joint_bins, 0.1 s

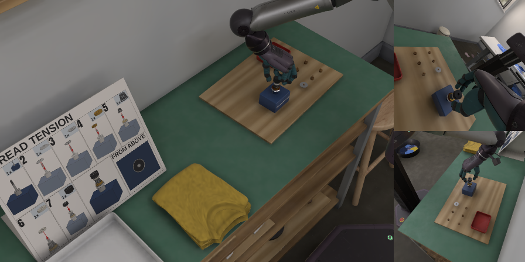R joints 19 82 59 66 114 -102 5, 549 20 113, 0 0 -100, -82 -58 0, 31, tips 15 24 125, 24 70 125, 6 69 125, -10 40 66, -21 39 60. Torso joints 802. Base. Camera -57 991 1186, 45 -46 -76, -72 -69 0

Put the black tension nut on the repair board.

134 130 131 124 143 134 157 83 128 128 128 128 128 128 128 128 128 128 128 128 128 128 128 128 128 128 128
